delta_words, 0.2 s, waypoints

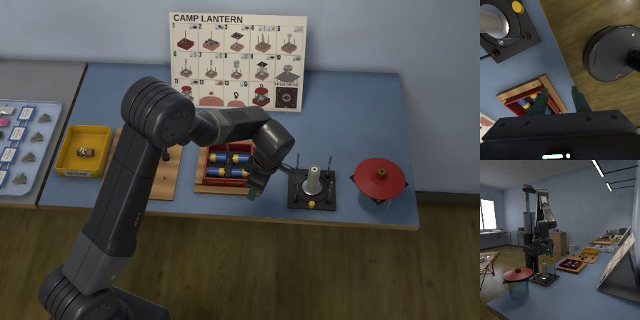R 10 1180 797, -20 98 8, -40 -1 -92, 46. Camera 2067, -2 80 60, 100 3 0

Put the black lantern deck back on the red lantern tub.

R right 13 near 21 tipnear 1 cw 21 tipleft 2 open 40
